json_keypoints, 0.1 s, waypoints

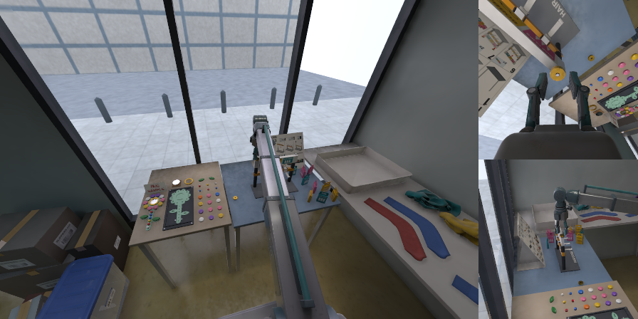R 815 -136 245, 0 0 -100, -73 68 0, 40. Base. Camera 40 151 823, 78 -17 -60, -22 -98 0
{"arm": {"points": [815.3, -136.5, 364.7, 837.1, -156.8, 244.6, 793.2, -115.8, 244.7]}, "base": [0.0, 0.0, 0.000]}

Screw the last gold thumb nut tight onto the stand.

{"arm": {"points": [803.4, -117.4, 379.7, 835.3, -123.4, 259.7, 773.5, -103.2, 259.8]}, "base": [0.3, 0.2, 0.000]}
